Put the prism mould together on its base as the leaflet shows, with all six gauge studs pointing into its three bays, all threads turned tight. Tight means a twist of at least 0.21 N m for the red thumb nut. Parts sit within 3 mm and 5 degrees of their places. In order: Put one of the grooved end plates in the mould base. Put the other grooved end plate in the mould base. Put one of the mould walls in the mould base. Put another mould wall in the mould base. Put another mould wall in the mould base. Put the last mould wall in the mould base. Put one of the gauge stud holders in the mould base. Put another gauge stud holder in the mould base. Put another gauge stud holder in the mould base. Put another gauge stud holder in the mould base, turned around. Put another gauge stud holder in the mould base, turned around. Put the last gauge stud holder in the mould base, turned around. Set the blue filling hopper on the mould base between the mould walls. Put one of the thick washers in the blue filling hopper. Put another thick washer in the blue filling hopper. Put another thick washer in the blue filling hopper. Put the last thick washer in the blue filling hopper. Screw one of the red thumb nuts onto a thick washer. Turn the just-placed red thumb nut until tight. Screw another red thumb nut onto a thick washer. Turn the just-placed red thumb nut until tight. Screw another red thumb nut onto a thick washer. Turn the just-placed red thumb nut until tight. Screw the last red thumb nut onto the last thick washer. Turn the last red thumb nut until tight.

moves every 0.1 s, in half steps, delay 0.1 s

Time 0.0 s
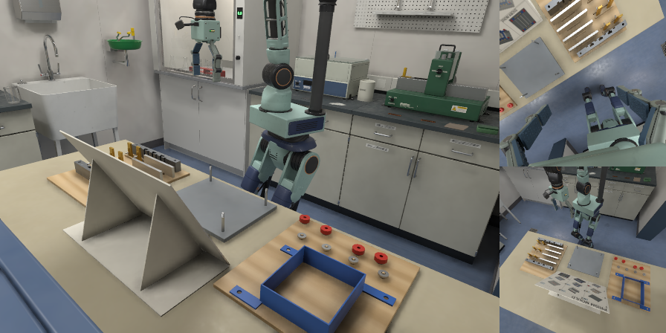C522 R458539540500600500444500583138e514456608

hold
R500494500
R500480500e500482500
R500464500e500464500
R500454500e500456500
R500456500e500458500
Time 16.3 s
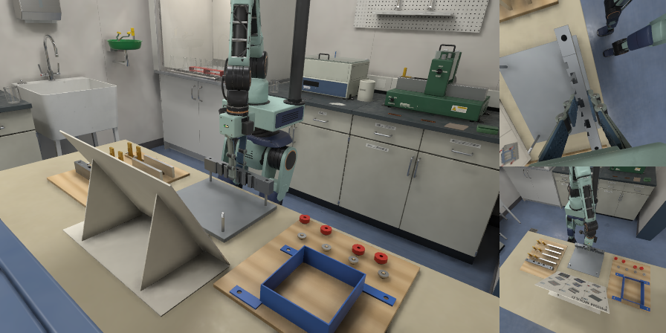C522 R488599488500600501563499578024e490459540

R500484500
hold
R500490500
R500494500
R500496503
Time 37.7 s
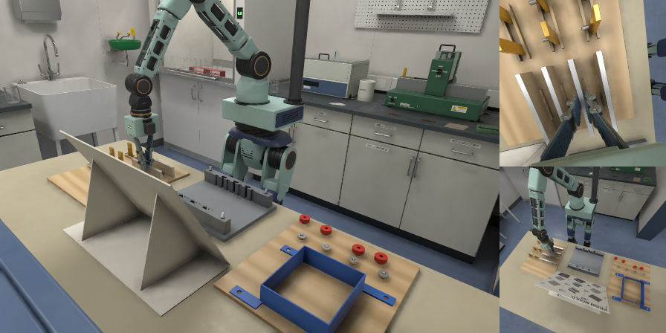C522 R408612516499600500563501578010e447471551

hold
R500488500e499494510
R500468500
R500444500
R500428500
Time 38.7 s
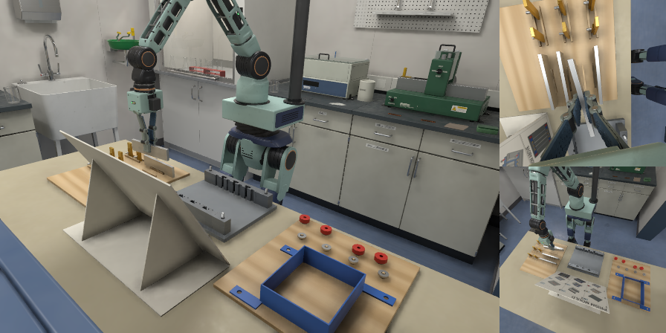C522 R419590509499600500543501590009e459459557

R610498423500430500500
R610496423500430500500e521504476
R606496424498432499500
R607498423500432497500
R609498424500432497500
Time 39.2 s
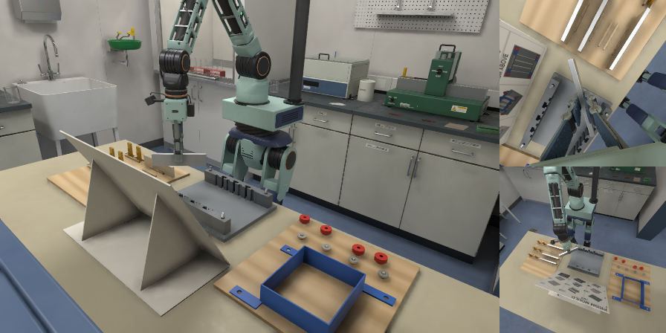C522 R449590487499600500478500597009e465460549

R609498424498432499500
R605496426498434499500
R594502435498440499500
R576514447498452499500
R551524465498470499500
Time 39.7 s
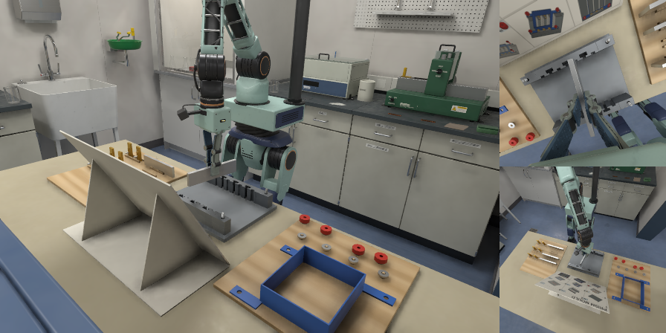C522 R476592468500600500427500568009e471467536

R523530482498486499500
R507526495498494499500
R502516501
R499506502
hold
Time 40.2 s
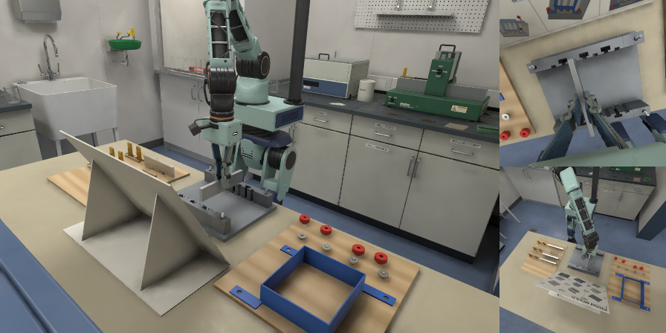C522 R479599466500600500422500563009e471471532

hold
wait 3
R502498501
R500502500
R500506500498500499500
R500508500
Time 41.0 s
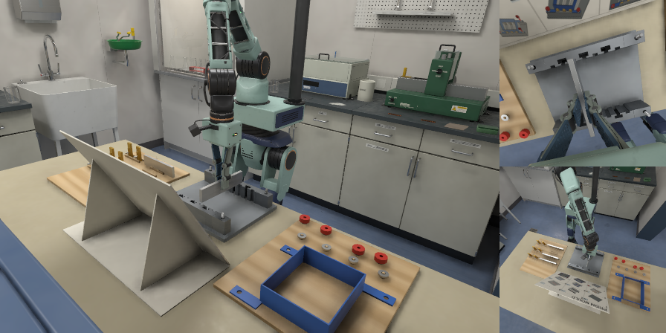C522 R479600466500600499423501563009e471472531

R500506503e493504499
R499506502e494506498
R500508500e497504497
R500508500e498504496
R500508500e500504494
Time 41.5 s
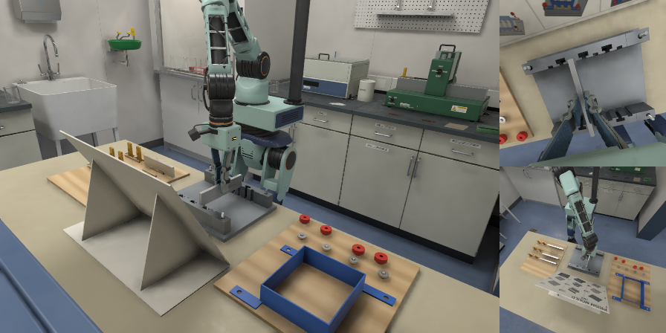C522 R479603466501600499423501563009e469473530

R500508500e501504496
R500508500e500504497
R500506500e500504497
R500506500e500504497
R500508500e498504496
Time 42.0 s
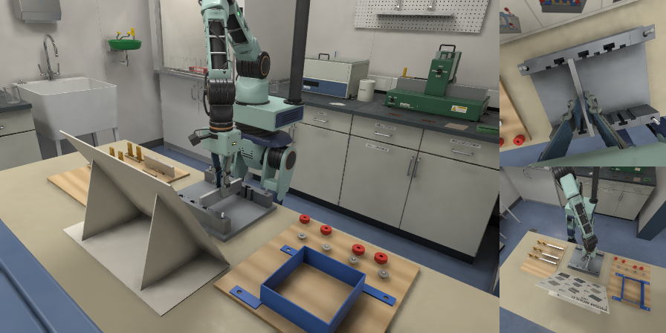C522 R479606466501600499423501563009e469475529

R500508500e498504496
R502508501e500504497
R500508503
R499508502
R500506500
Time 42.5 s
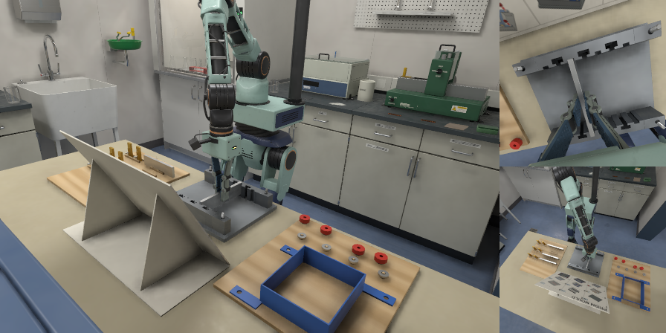C522 R479609466501600499423501563009e469477527

R500504500
R500504500
R500502500
R500500500
R500500500
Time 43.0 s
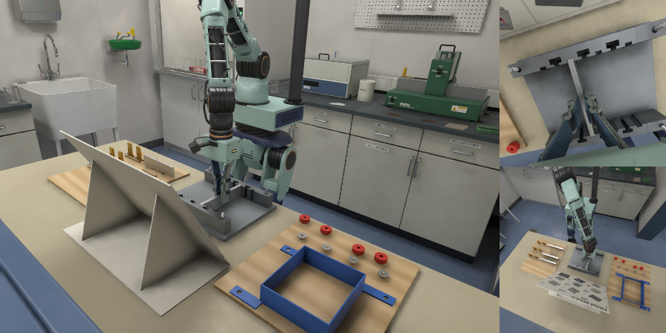C522 R479611466501600499423501563009e469477527

hold
hold
R500496500
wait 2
R500498500
R500500500500500500514
hold
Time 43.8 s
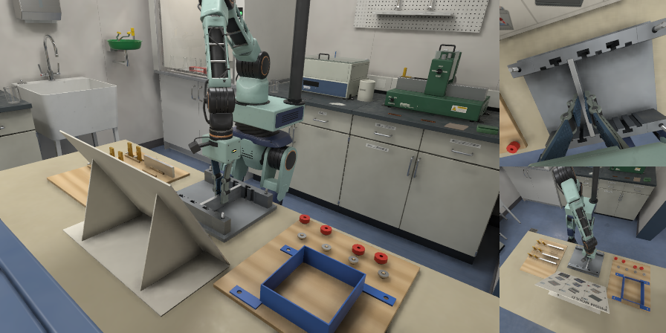C522 R479611466501600499423501563009e469477527

R500500500
hold
hold
hold
R502482501
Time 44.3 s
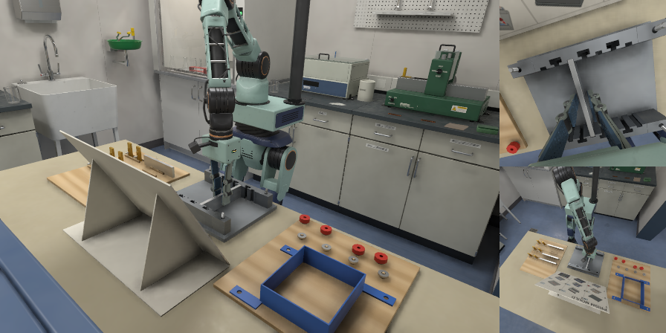C522 R478611466501600499423501563024e469478527

R497460503500504500500
R480440520500516500500
R459436539500528500500
R433458564500546500500
R416488581501560498500
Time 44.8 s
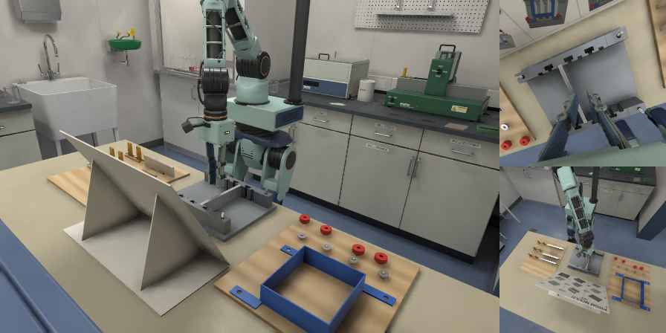C522 R470598474500600498438502579024e469466538

R409500586501564498500
R406500586503566500500
R409500586503566500500
R409500586502564501500e479484543
R409500586502564501500
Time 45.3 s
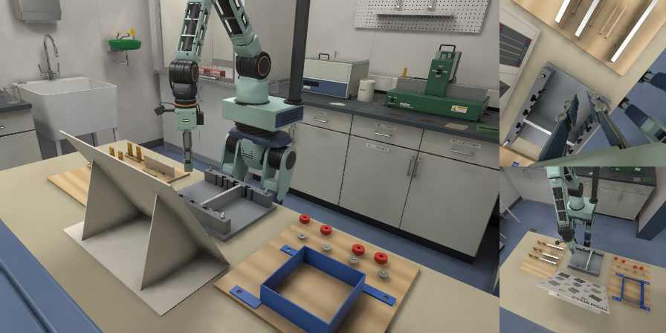C522 R445598498500600499496501600024e464460551

R409500586502564501500
R413500584503562500500
R416500581503560500500
R429504568502550501500
R446508551502538501500
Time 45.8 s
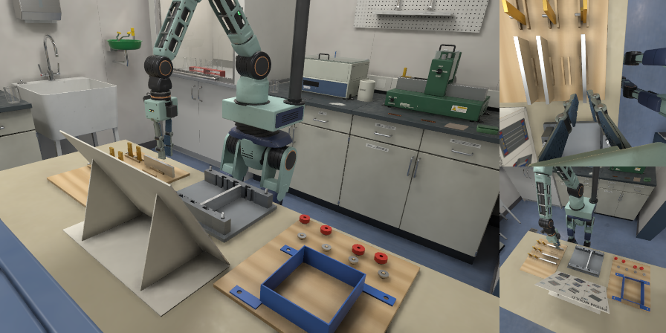C522 R420598522500600499554500584024e458458560

R465514536502526501500
R476516522502518501500
R489514509
R495510503
R499506502
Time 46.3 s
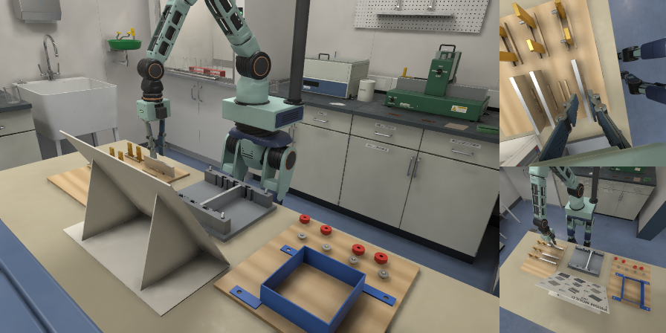C522 R416602526500600500563500578024e455460559

hold
hold
R500500500500502500500
hold
hold
R500512500
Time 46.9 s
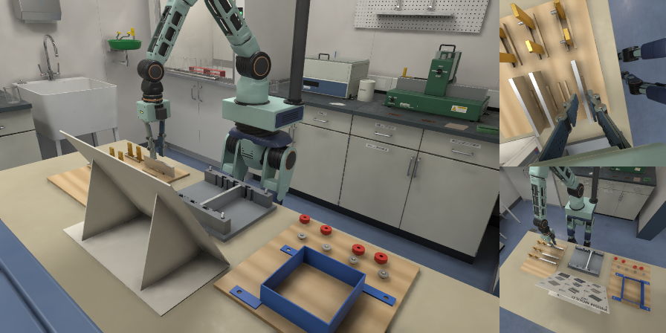C522 R416602526500600500564500577024e455460559

R500526500
R498532499499502502500
R500534500
R500528500
R500520500
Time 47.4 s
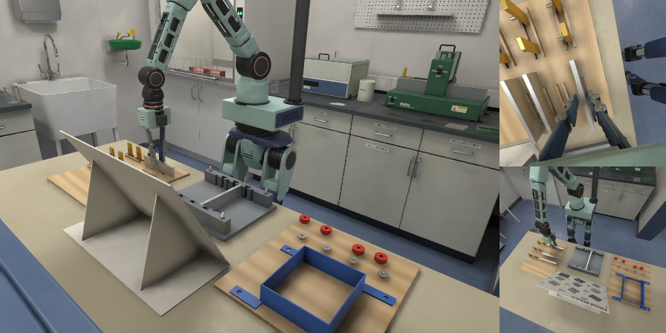C522 R416610526499600500564501577024e451465556

R500512500
R500508500
R500504500
hold
hold
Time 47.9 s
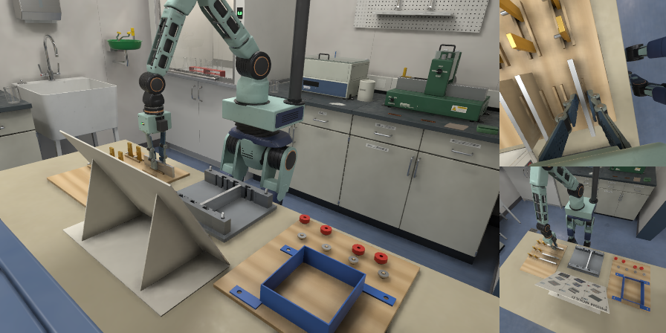C522 R416612526499600500564501577024e450466555

R500500500500500500476
hold
hold
hold
hold
hold
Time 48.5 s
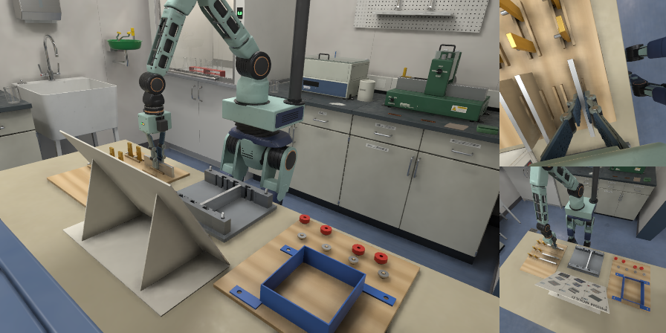C522 R416612526499600500564501577010e450466555

R500496500
R500480500
R500458500e515476526
R500440500e523468532
R501430498500498500500
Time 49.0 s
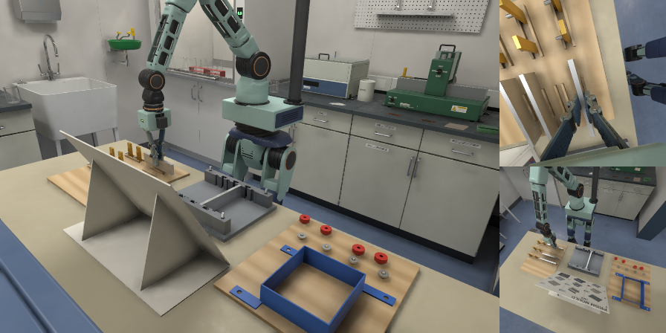C522 R416606526499600500564501577009e453462559

R509426489500492500500
R521430478500482500500
R547454453501460498500
R572480430501440498500
R584496419500430500500
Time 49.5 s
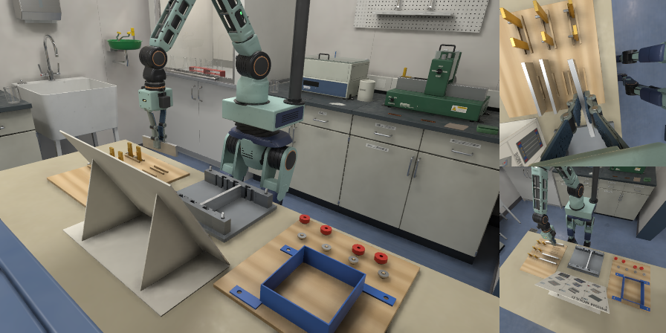C522 R423590519500600500545500589009e463455562

R585498418500428500500
R585496418498428499500
R587496416498428499500
R584498419498430499500
R587498416498428499500e501520462
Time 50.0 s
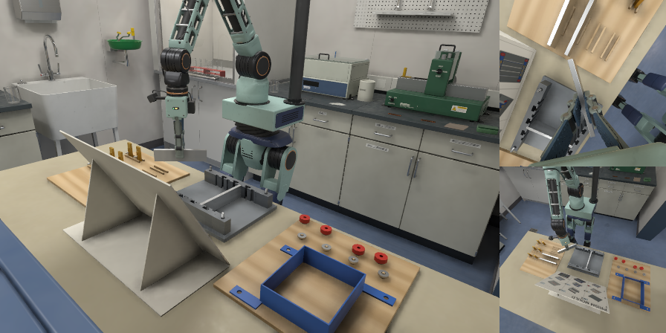C522 R449591493499600500471500596009e467458552

R581496419498432499500e500524460
R576498426498436499500e504526459
R564510439498448499500e502528457
R546524458497462500500e500528460
R524528478497478500500e498524472
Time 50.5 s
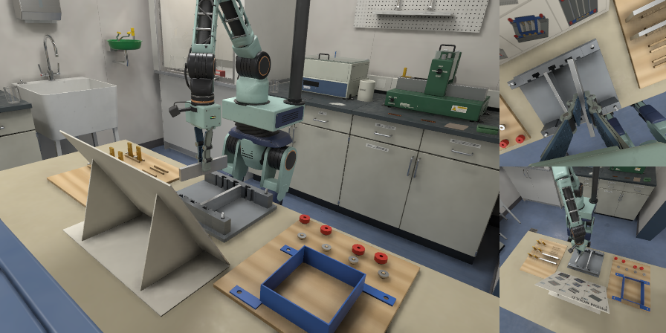C522 R467593476500600500428500569009e467465541

R509526492498492499500
R503518497
R500510500500500500500
R500502500
hold
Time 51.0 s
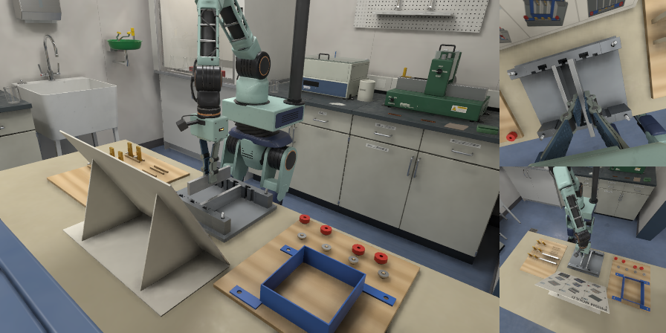C522 R469599474500600499423500564009e466468537

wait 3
R499498502
R499502502
R499506502
R500506500
R500508500
